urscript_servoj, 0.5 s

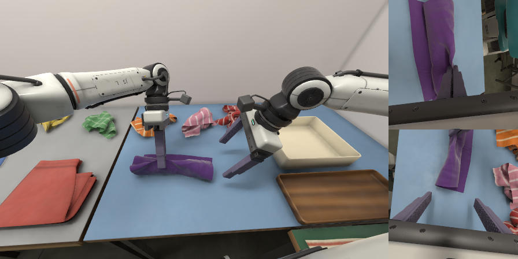R joints 105 71 -98 132 97 -67 -13, 385 -186 76, 21 35 -91, 95 -29 11, 110. L joints 99 -3 -109 52 -50 104 -50, 424 9 54, -50 11 -86, -84 19 51, 2. Torso joints 211. Base. Head -15 42. Camera 151 -22 426, 72 -19 -67, -26 -97 0
servoj([1.8299, 1.2412, -1.7121, 2.3055, 1.6861, -1.1721, -0.2311]) # right
rq_move(36) # right
servoj([1.7326, -0.0599, -1.9046, 0.9032, -0.8808, 1.8221, -0.8658]) # left
rq_move(251) # left
set_torso([0.211])
set_base([0.000, 0.000, 0.0000])
set_head([-0.2632, 0.7322])

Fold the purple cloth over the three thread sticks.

servoj([1.6462, 1.4117, -1.7506, 2.2686, 1.8331, -0.8692, -0.5458]) # right
servoj([1.7320, -0.0608, -1.9050, 0.9016, -0.8808, 1.8233, -0.8665]) # left
rq_move(248) # left
set_base([0.000, 0.000, 0.0004])
set_head([-0.2643, 0.7322])
